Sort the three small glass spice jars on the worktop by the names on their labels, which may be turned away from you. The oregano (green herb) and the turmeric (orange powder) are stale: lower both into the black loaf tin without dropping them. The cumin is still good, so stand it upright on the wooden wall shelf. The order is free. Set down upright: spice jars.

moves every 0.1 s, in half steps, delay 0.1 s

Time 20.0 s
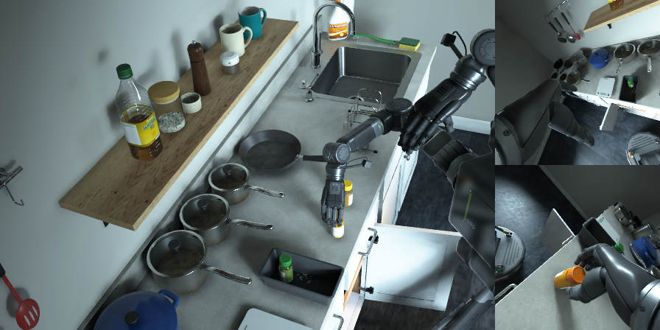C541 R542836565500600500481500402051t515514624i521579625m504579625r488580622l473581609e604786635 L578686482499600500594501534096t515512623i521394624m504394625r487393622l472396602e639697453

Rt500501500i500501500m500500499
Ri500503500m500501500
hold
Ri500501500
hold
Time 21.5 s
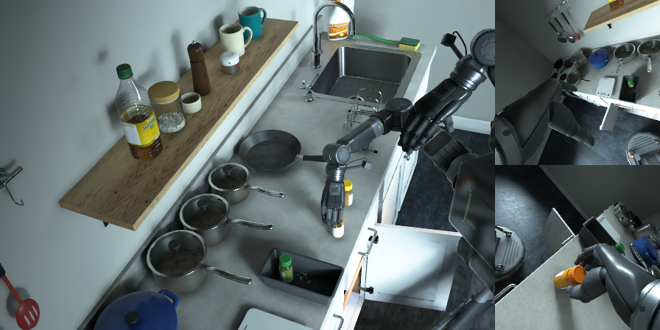C541 R542836565499600500481500402049t515515624i521579625m504579625r488579622l473581609e604786635 L578686482500600500594501534096t515512623i521394624m504394625r487393622l472396602e639697453

hold
Rt500505500i500495500m500495500r500495500l500496500
hold
Rm500495500r500494500
Rt500504500i500496500m500495500r500494500l500496500
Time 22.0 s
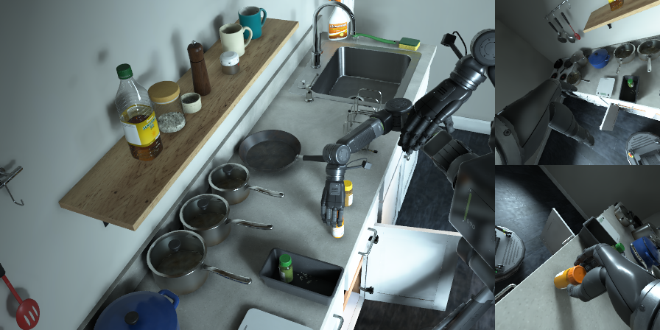C541 R542836564499600500481500402041t515519624i521575625m504575625r488575622l473578609e604786635 L578686482500600500594501534096t515512623i521394624m504394625r487393622l472396602e639697453

Ri500496500m500495500r500494500
Rt500503500i500496500m500495500r500494500l500496500
Rt500499500i500496500m500495500r500494500l500496500
Rt500503500i500499500m500499500r500497500l500495500
Rt501515497i500495499m500497499l500495500
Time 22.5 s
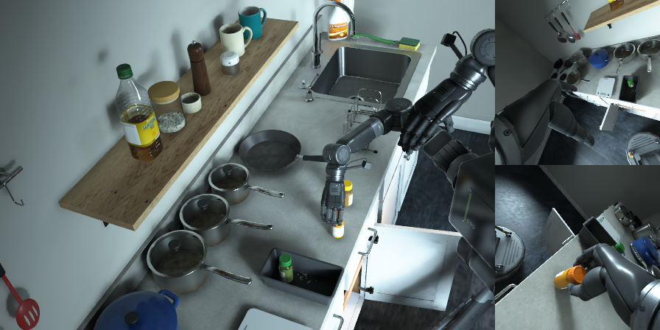C541 R542836564499600500481500402035t515520624i521570625m504569626r488566622l473572609e604786635 L578686482500600500594501534096t515512623i521394624m504394625r487393622l472396602e639697453

Rt502526493i500490497m500496498
R499490498t502528491i499487496m500493497
R499470498500502500500t502525492i499486496m500491497
R498442496500504500500t502522494i499485497m501489497r500498500l500497500
R499416494502506499500t501515496i500487497m501490497
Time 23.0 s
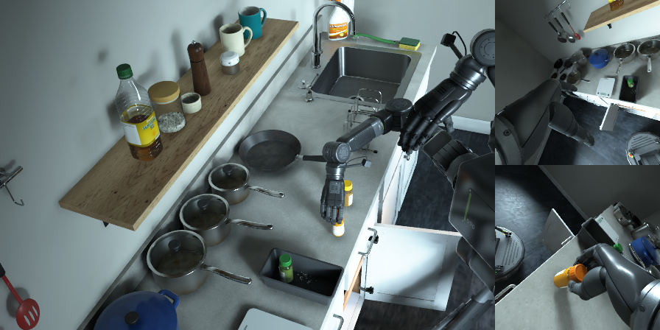C541 R542833565499600500481500402029t515526623i521571625m503571626r488566622l473568609e604786635 L578686482500600500594501534096t515512623i521394624m504394625r487393622l472396602e639697453

R494400480502510499500t501518495i499486497
R483396459500512500500t502522493i499485496m500489496
R469414433500514500500t502525492i499484496
R456448410500514500500e430386471
R450478393500512500500e420380452
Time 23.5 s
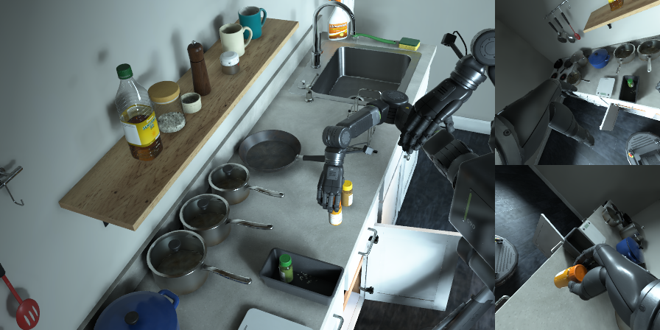C541 R538811556500600500472500404029t515526624i521569625m503570626r488564622l473565609e597776634 L578686482499600500594501534096t515512623i521394624m504394625r487393622l472396602e639697453

R447500388500510500500e415394434
R447504388500512500500
R447508388498512501500
R448508390498510501500
R451508395498510501500
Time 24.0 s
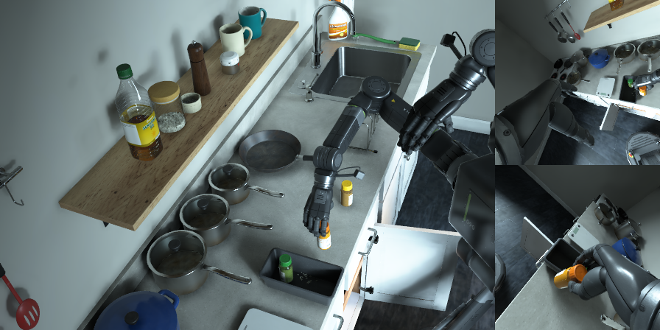C541 R525811529500600501462501407029t515526624i521569625m503570626r488564622l472565609e577749616 L578686482500600500594501534096t515512623i521394624m504394625r487393622l472396602e638697454

R457506407498510501500
R468504427
R480502454499504503500
R491500480
hold
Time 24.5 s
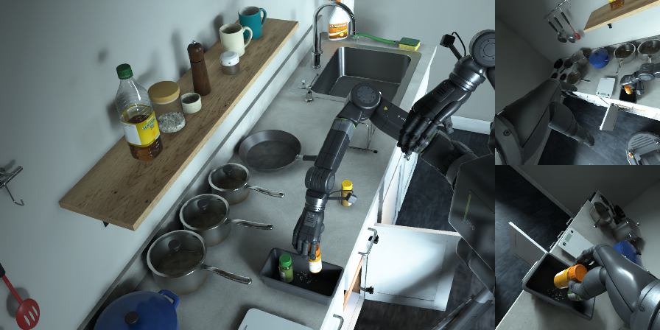C541 R517813510500600500457501410029t515526624i521569625m503570626r488564622l473565609e564741597 L578687482500600500594500534096t515512623i521394624m504394625r487393622l472396602e638697454

hold
hold
hold
hold
hold
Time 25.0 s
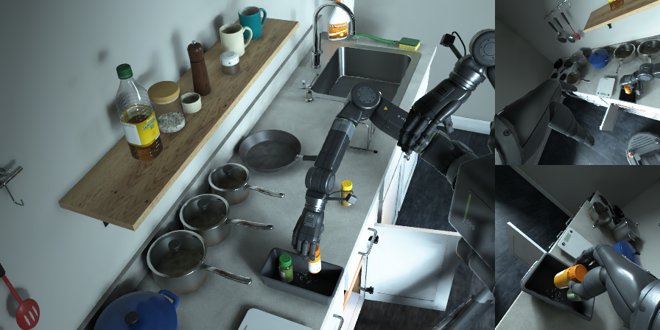C541 R517813511500600500457500410029t515526624i521569625m503570626r488564622l473565609e564741596 L578686482500600500594500534096t515512623i521394624m504394625r487393622l472396602e638697454

R504496498
hold
hold
hold
hold
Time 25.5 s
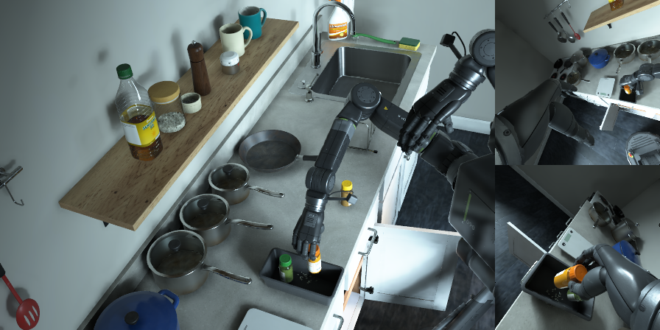C541 R517813510500600500457500410029t515526624i521569625m503570626r488564622l473565609e564741596 L578686482500600500594500534096t515512623i521394624m504394625r487393622l472396602e638697454

hold
hold
hold
hold
hold
hold
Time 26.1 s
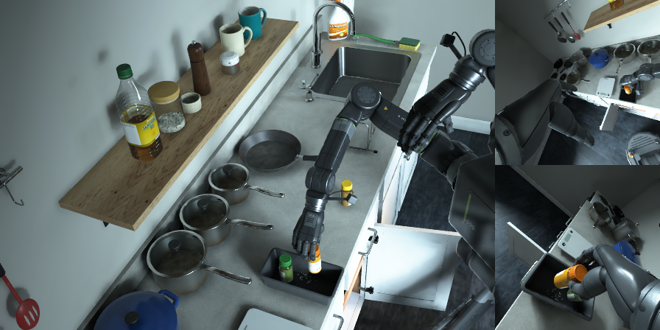C541 R517813510500600500457500410029t515526624i521569625m503570626r488564622l473565609e564741596 L578686482500600500594500534096t515512623i521394624m504394625r487393622l472396602e638697454

Rt502524493i499484495m501488496
hold
hold
hold
hold
